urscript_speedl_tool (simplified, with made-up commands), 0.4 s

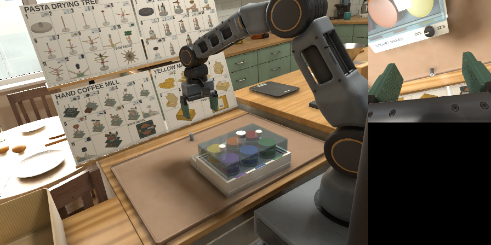R 11 335 839, 0 100 0, -92 0 -38, 94. Base. Camera 552, -5 41 91, 99 13 0

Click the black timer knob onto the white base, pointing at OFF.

halt
